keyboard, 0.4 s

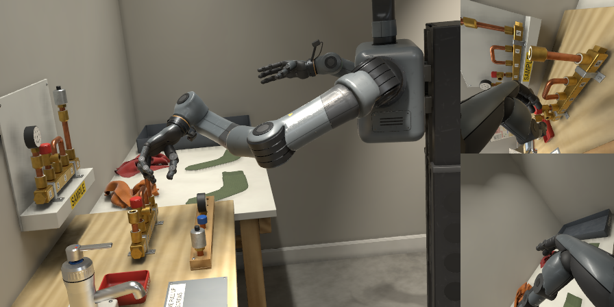R 115 255 2025, -88 21 -42, -44 -5 90, 96, tips 17 -13 122, 29 106 123, 6 107 125, -18 107 121. L -224 417 1434, 10 72 -69, 99 0 14, 28, tips 17 -27 122, 26 -70 124, 6 -73 124, -15 -74 121. Base. Camera 579, -3 25 97, 99 10 0

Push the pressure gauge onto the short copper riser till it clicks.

L> d65 f25 w37 e6 z8 thumb -1 8 2 index 0 -4 1 middle 0 -2 1
